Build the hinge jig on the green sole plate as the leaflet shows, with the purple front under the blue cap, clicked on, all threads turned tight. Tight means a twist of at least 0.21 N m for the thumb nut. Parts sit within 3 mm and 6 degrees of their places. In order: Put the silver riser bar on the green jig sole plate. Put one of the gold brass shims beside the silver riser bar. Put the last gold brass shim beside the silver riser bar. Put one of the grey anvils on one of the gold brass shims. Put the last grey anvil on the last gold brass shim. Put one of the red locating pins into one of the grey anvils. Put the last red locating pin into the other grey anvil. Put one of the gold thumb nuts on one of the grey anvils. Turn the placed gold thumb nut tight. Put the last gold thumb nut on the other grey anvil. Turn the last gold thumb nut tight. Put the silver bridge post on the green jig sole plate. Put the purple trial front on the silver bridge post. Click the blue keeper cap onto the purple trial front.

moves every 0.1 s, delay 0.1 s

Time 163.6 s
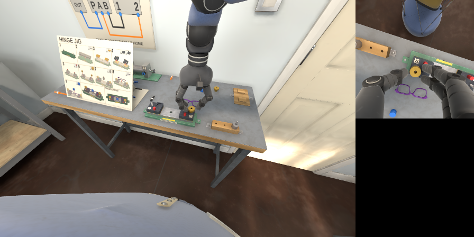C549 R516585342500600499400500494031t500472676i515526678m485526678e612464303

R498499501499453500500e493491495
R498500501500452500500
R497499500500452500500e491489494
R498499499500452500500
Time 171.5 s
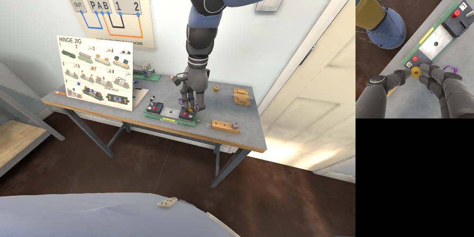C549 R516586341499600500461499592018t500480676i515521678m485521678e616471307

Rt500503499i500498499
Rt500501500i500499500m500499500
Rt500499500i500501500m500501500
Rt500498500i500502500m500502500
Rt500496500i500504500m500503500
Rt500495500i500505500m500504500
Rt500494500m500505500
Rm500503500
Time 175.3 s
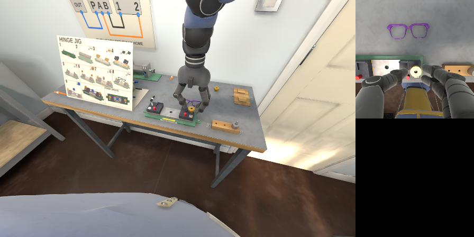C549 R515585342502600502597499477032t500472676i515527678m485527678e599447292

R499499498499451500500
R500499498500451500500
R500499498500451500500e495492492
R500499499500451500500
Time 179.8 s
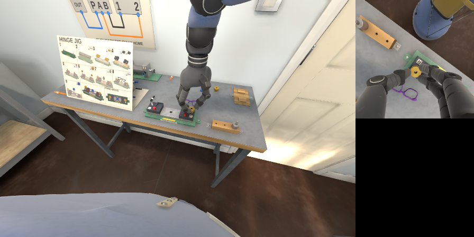C549 R516586342499600499402499481016t500480676i515519677m485518678e612464303

R498501497500547500500e507510505
R498500497500547500500
R498500497500547500500
R498501498500546500500e505510505
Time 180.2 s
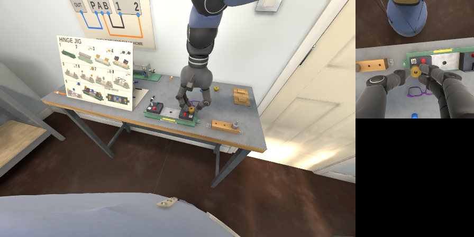C549 R516586342499600500413499550016t500480676i515519677m485519679e615467305

R498501499500540500500t500503499i500499500m500495498
R498500499500531500500
R498501499500517500500
R499501499500506500500
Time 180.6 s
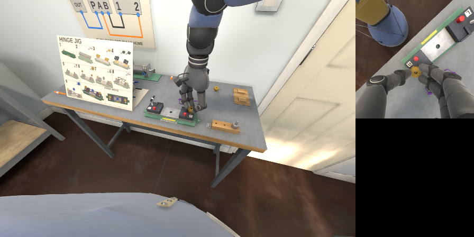C549 R516586341499600500456499590015t500481675i515518677m485520679e616471307

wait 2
Rt500502500m500497499
Rt500501500i500499500m500499500
Rt500499500i500501500m500501500
Rt500498500i500502500m500502500
Rt500496500i500504500m500503500
Rt500495500i500505500m500504500
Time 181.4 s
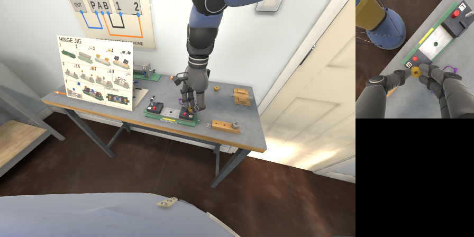C549 R516586341498600500461499592018t500480676i515519677m485521678e617471307

Rt500493501i500507501m500506500
Ri500507501
Ri500504501m500502500
Ri500501500
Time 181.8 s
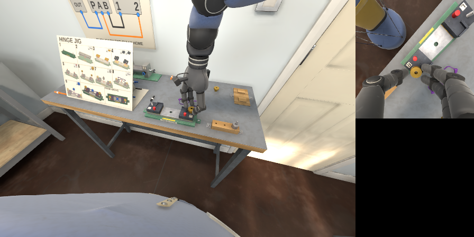C549 R516586341498600500461499592031t500473676i515526678m485527678e617471307

hold
R498497499
R498496499500498500500
R499497500500487500500
R500498500500475499500e499494496
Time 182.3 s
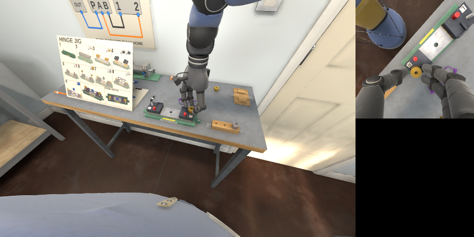C549 R516585341498600500457499590031t500473677i515527678m485527678e616471307

R500498500500464499500
R499498501500457500500e497492495
R499499501500454500500
R499499501500453500500e496492496
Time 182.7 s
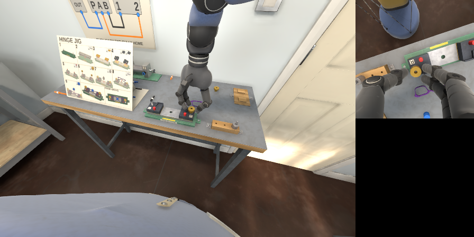C549 R516585342499600500416499554031t500473677i515527678m485527678e615468305

R499499501499453500500
R499498501499453500500e494491495
R498499501500453500500
R498499500500453500500
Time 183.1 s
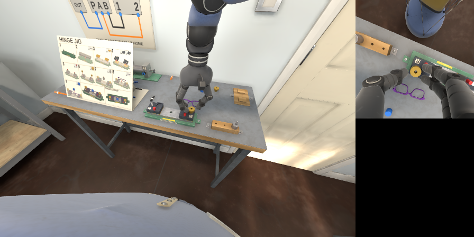C549 R516585342499600498401499485031t500473677i515527678m485527678e613464303

R498499500500453499500e492490495
R498499500500452499500
R497499500500451500500e492489494
R498499500500451500500
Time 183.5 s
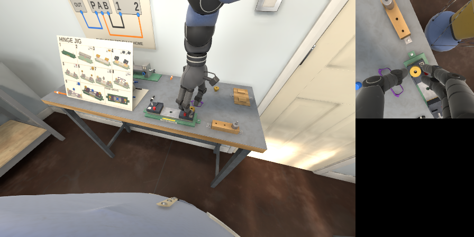C549 R516585342501600499435500424031t500473677i515527678m485527678e609459301

R498499500500451500500e492490494
R498500500499451500500
R497499499499451500500e492490493
R498499499500451500500
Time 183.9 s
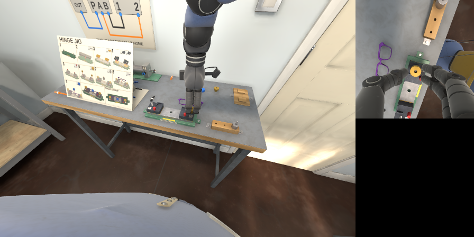C549 R515585343502600499504499400031t500473677i515527678m485527678e605455298

R497498499500451500500
R498499499500451500500e493491493
R498500499500451500500
R498499498500451500500e494491491
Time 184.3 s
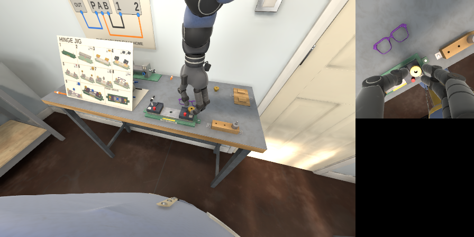C549 R515585342502600501570499429031t500473677i515527678m485527678e601450295

R499499498500451500500
R499499498500451500500
R499499498499451500500e495491492
R499499498499450500500
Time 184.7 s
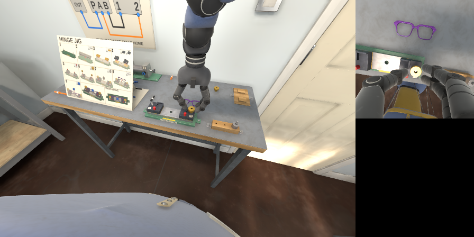C549 R515585342501600502600499495031t500473677i515527678m485527678e599446291

R499499498500450500500
R500499498500451500500e496493492
R500499499500451500500
R500499499500451500500
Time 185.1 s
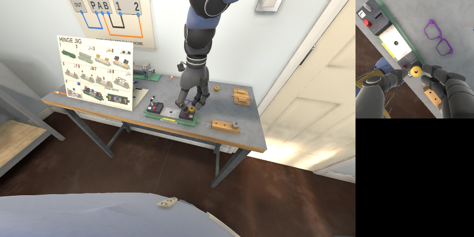C549 R515585341500600502577499564031t500473677i515527678m485527678e596442288

R500499499499452500500e494493493
R501501499499459499500
R499503499500469500500
R499503500500483500500
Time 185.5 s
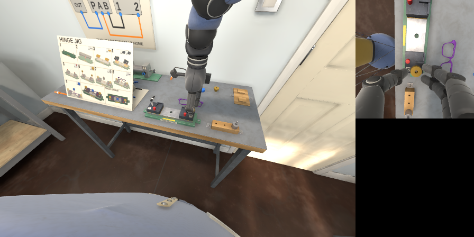C549 R515586341499600501522499598031t500473677i515527678m485527678e593439285

R500500500500494500500
hold
hold
Rt500504500i500496500m500495500
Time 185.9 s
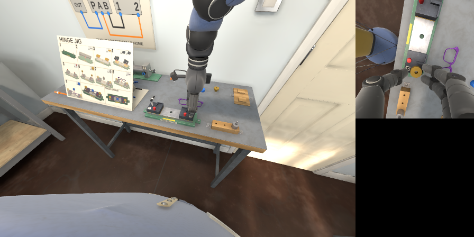C549 R515586341499600501511499599031t500473677i515527678m485527678e593439285

R498500500500501500500t500505500i500495500m500494500
Rt500505500i500495500m500494500
R499499499t500505500i500495500m500494500
R499499499500501500500t500505500i500495500m500499499
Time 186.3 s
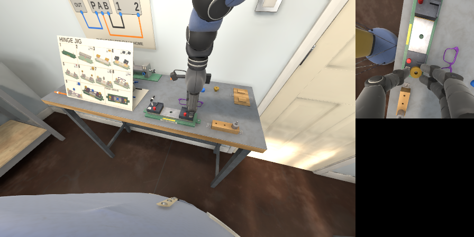C549 R515587341499600501512499599022t500477677i515523678m485522679e593439285

R499499499t500504499i500496499m500495498
Rt500515493i500487495m500486494
R499499499500503499500t500525488i500480491m500478491
R499499499500513499500t500520491i500483494m500482494
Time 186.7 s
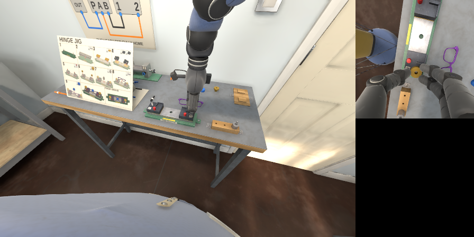C549 R515586341499600501514499599018t500480676i515521678m485520678e593439285

R498499499501526500500t500520491i500482493m500481493e504504504
R498501499501538500500i500486495m500483494
R498503499500545500500e506509509
R498503499500548500500i500486494
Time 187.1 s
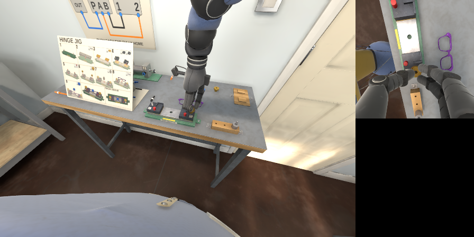C549 R515586341500600502554498584005t500489672i515517677m485517677e594440286

R498503499500549500500t500513494m500483493
R498503499501549500500t500514494i500485494e506510511
R498502499501549500500
R498502500500550500500t500515492i500484493m500482492e504510511
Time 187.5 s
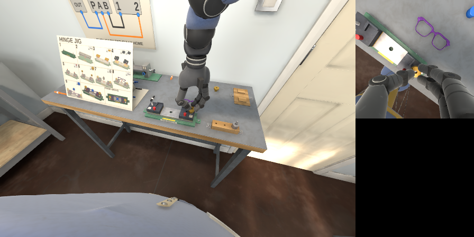C549 R515585342500600502596499527005t500489673i515517677m485517677e597444289

R498503500500549500500
R498503500500549499500t500517491i500483492m500481492
R498502500500549499500e504511511
R499502500500550499500t500518491i500482492m500480492
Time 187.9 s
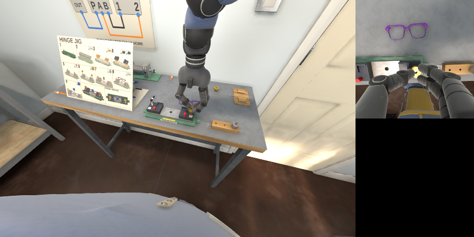C549 R515586342501600501590499456005t500489673i515517677m485517677e600448293

R499502500500550500500e506511510
R499502500500549500500t500519490i500481491m500479491
R499502500501549499500
R499502500500549499500e507512510
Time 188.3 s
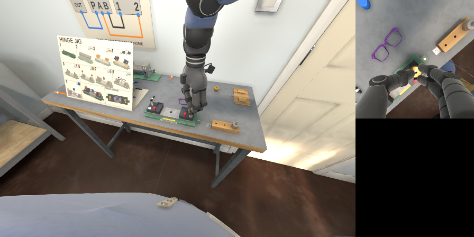C549 R515586343501600500537500407005t500489673i515517677m485516677e603452296

R499502500500549500500
R499502499500549500500e509513509
R499502499500549500500
R499502499500550500500e509513508
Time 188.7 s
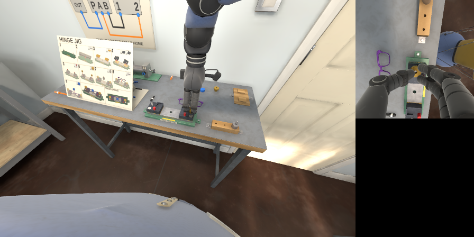C549 R515586343501600499465500406005t500488673i515516677m485516677e606456299

R499502499500549500500
R499502499500549500500
R499502499500550500500e510513507
R499502498500550500500
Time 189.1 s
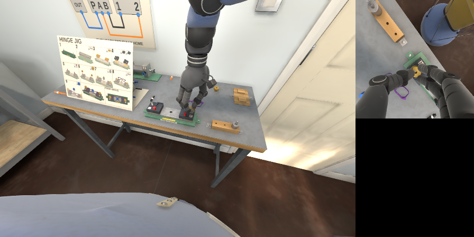C549 R516586342500600499411500454005t500488673i515516677m485516677e610461302

R499502498500548500500e509512506
R499502498500548500500
R499502498500544500500
R499502498500537500500e507510505
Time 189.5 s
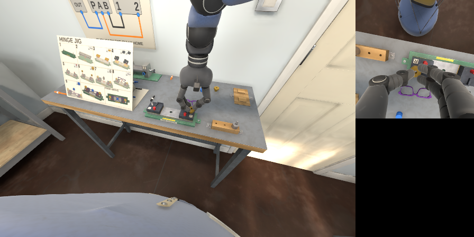C549 R516586342500600499403500522005t500488673i515516677m485516677e613465304

R499502499500526500500
hold
R500502500500504501500
hold
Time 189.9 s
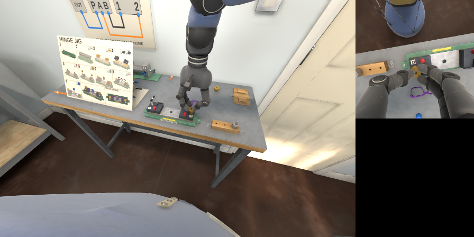C549 R516586342500600499412500548005t500489673i515515677m485517677e614467305

hold
Rt500514492i500486493m500482492
Rt500501499i500497498m500494497
Rt500487503i500508500m500506500
Rt500482504i500512501m500510501
Rt500479506i500514502m500511502
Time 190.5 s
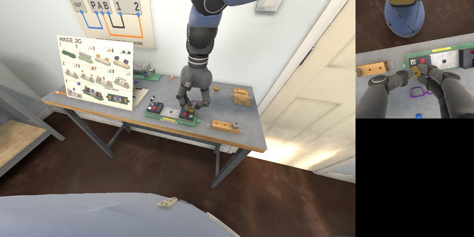C549 R516586342499600499413499549006t500488672i515516676m485518677e615467305

Rt500484504i500509502
R498499499t500496501i500503501m500503501
Rt500501500
Rt500503499
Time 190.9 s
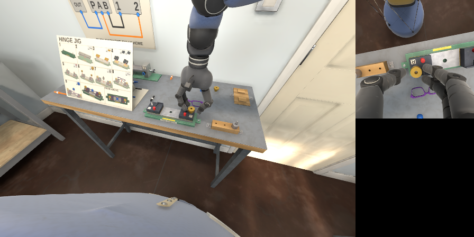C549 R516586341499600499413499550038t500467677i515528678m485528679e615468305

hold
hold
R499489500500499500500t500497500i500504500m500503500
R501480502500496500500
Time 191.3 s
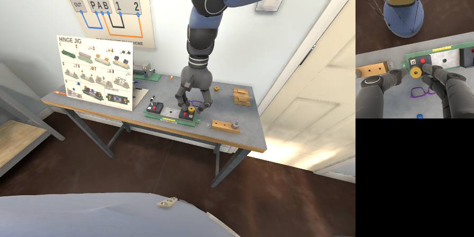C549 R516586341499600499413499550035t500470677i515528678m485528679e615468305

R506479510500486499500m500503499e501487488
R512483519500474499500e500487488
R516490524500466499500e501491491
R518497527500463500500e501494494
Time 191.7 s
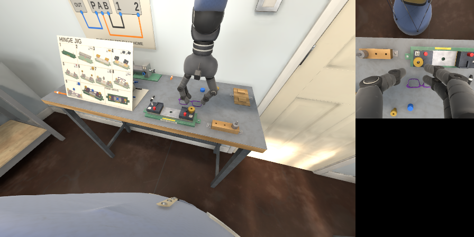C549 R520578347499600499403499524041t500467677i515532678m485531678e615463301

R518499527500462500500
R518499527500461499500
R519499527501460499500e495494496
R519499528501460499500e494493496
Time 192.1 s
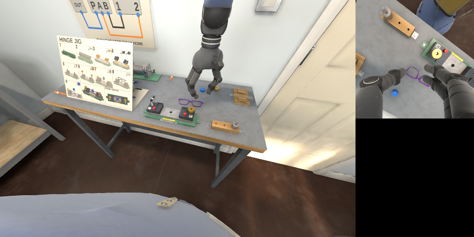C549 R529578359500600498406499467042t500467677i515532678m485531678e615461298

R519498528501460500500e494493497
R519499528501460500500e493493498
R520499528501460500500e491494498
R520498528501460499500e490494499
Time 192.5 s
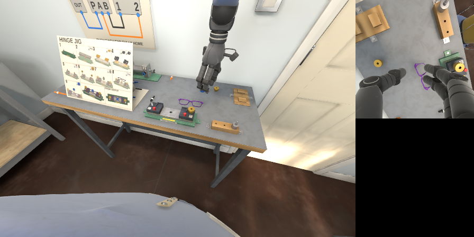C549 R538578372500600499441499419042t500467677i515532678m485531678e612457297

R519498528501459499500e489494501
R519499528501459500500e488494502
R519499528501460500500e487495502
R520498528501460500500e485496503
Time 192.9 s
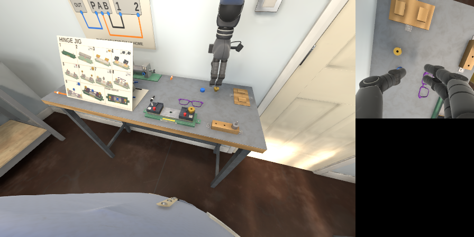C549 R547578384500600499499499400042t500467677i515532678m485531678e607454296

R519501528501461500500e484498505
R518504527501462500500e485500508
R514513521501470500500e498511514
R509522512501481500500e514525520
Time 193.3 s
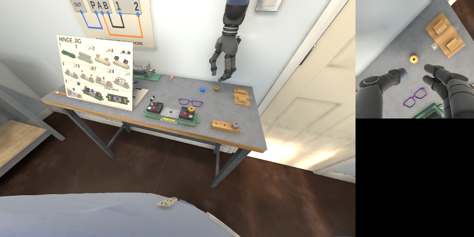C549 R556579396500600500553500415042t500467677i515532678m485531678e600452298

R505525506501490500500e521530520
R501521502e515523515
R498512499e506513509
R497503498500500499500e501506505
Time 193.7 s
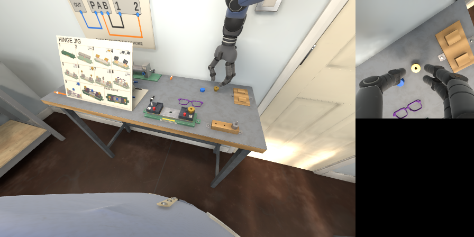C549 R558590399500600500564500423042t500467677i515532678m485531678e606462304

hold
hold
R499506500
R499512500500500501500
